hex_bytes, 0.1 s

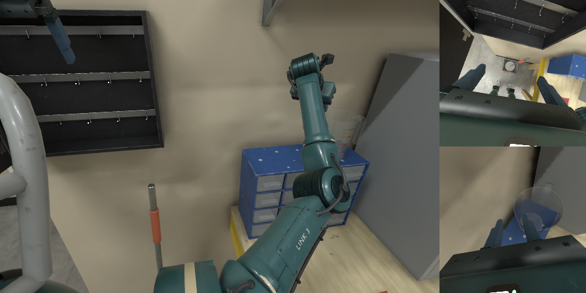R 314 246 690, 50 66 56, 78 -6 -63, 40. L -324 61 411, -7 91 42, 98 0 18, 110. Camera 418, 0 50 87, 100 -1 0

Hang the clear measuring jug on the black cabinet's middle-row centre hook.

80080E8A780080A7F9A3C800800800800800800000
